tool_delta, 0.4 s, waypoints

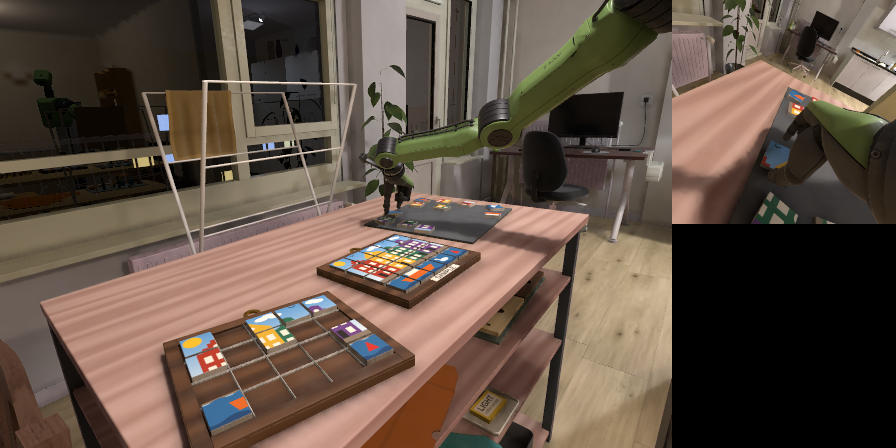R 167 298 1160, -14 98 15, 65 -3 76, 34, tips 15 13 124, 15 80 126, 6 44 74, -10 40 66. Base. Camera 335, -1 29 96, 100 5 0

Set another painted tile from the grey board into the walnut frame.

R497500513500501500501t500501500i500500500m500500500r500500500 B500500500
